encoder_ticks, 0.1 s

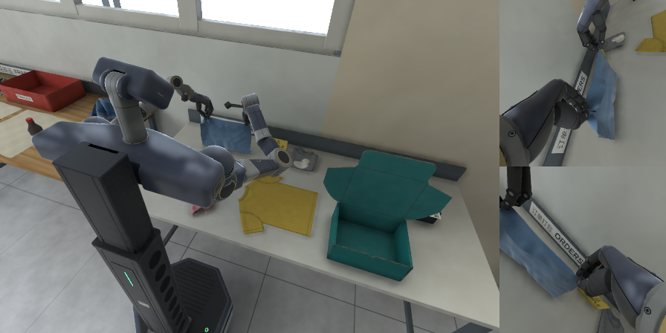R joints 25 75 -60 72 50 -70 20, 672 -104 210, 13 4 -99, 94 30 13, 0, tips 15 40 122, 21 53 124, 4 57 124, -13 52 121, -28 54 109. L joints 28 77 -56 60 82 -72 -30, 654 118 212, 7 -10 -99, -60 79 -12, 0, tips 15 -41 123, 21 -54 125, 4 -55 125, -12 -50 122, -28 -52 109. Torso joints 546. Base. Camera -417 -473 923, 72 22 -66, 33 -94 4
2328,2906,1363,2864,2617,1252,2276,0,15,40,122,21,53,124,4,57,124,-13,52,121,-28,54,109,2361,2926,1412,2727,2977,1225,1709,0,15,-41,123,21,-54,125,4,-55,125,-12,-50,122,-28,-52,109,546,0,0,2048

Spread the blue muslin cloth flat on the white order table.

2349,2880,1340,2907,2604,1250,2299,0,16,42,122,21,51,123,4,57,124,-13,52,121,-28,55,109,2381,2894,1400,2768,2975,1221,1699,0,15,-44,122,21,-51,124,4,-54,125,-12,-50,122,-27,-53,109,546,0,0,2048
